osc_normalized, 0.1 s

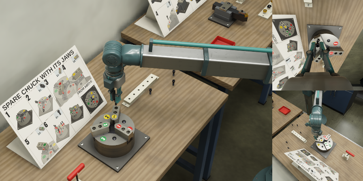R 533 -704 182, 0 0 -100, -9 100 0, 11. Base. Camera 1376 56 1390, -55 -43 -72, -61 79 -1

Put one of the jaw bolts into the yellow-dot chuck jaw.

[0.000, 0.000, 0.000, 0.000, 0.000, 0.000, 1.00, 0.000, 0.000, 0.000]
